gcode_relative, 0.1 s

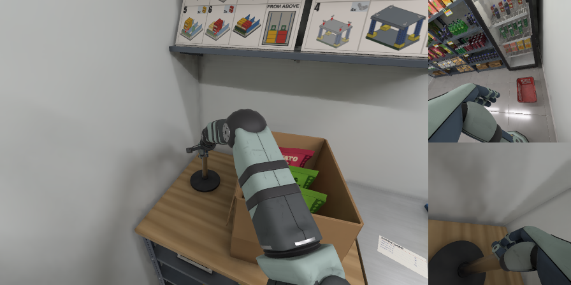R 608 -518 1054, -1 0 -100, 85 -52 -1, 0, tips 26 53 94, 17 53 104, 3 58 104, -10 55 102. L 204 475 1459, 36 5 -93, 83 -47 29, 81, tips 13 10 103, 18 -89 104, 3 -89 105, -11 -90 102. Base. Head -47 33. Camera 121 -66 1574, 57 -61 -55, -73 -68 0

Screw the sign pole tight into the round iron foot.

T1 G91 G1 X-0.7 Y0.4 Z0.6 A0.0 B0.0 C0.0 S19.0
T2 G91 G1 X-0.9 Y0.6 Z-0.1
M100 (base) 0.0 0.1 0.0
